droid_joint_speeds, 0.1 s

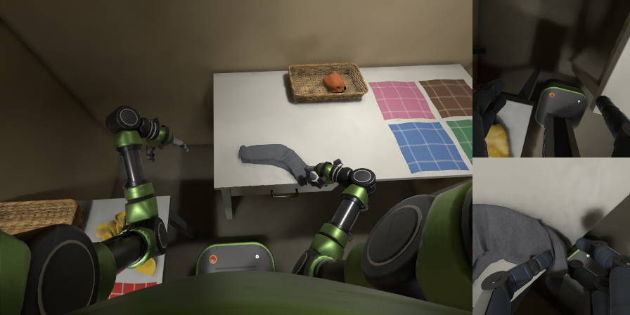R joints 41 -9 100 59 -87 95, 422 -336 827, 23 23 -94, -69 -65 -33, 14, tips 0 -6 140, 12 40 148, -12 9 143. L joints 12 9 107 44 -111 106, 504 238 949, 0 0 -100, 17 -98 0, 116, tips 0 67 145, 12 -66 147, -12 -66 147. Torso joints 677. Base. Head -3 62. Camera 92 -3 1664, 47 -2 -88, -5 -100 0

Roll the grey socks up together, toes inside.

[0.02, -0.03, 0.17, -0.02, -0.10, 0.09, 1.00, 0.000, 0.000, 0.000, 0.000, 0.000, 0.000, 0.000, 0.000, 0.000, 0.00, -0.01, 0.01, 0.00, 0.00, 0.00, 0.08, 0.000, 0.000, 0.000, 0.000, 0.000, 0.000, 0.000, 0.000, 0.000, 0.001, 0.000, 0.000, 0.00, 0.00, 0.00]
